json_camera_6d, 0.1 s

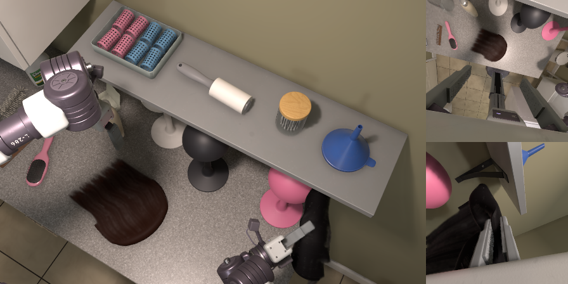R 245 202 1076, 84 -51 17, 4 -25 -97, 14. L -258 -21 977, 1 43 90, 87 45 -22, 104. Camera 1473, -1 -43 -90
{"right": {"position": [0.245, 0.202, 1.076], "rotation": [-0.538, -0.822, 0.187, 0.041, -0.247, -0.968], "gripper": 0.014}, "left": {"position": [-0.258, -0.021, 0.977], "rotation": [0.498, -0.784, 0.371, 0.867, 0.447, -0.221], "gripper": 0.104}}

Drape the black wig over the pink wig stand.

{"right": {"position": [0.246, 0.190, 1.066], "rotation": [-0.545, -0.778, 0.314, -0.141, -0.284, -0.948], "gripper": 0.008}, "left": {"position": [-0.259, -0.021, 0.977], "rotation": [0.498, -0.784, 0.370, 0.867, 0.446, -0.222], "gripper": 0.104}}
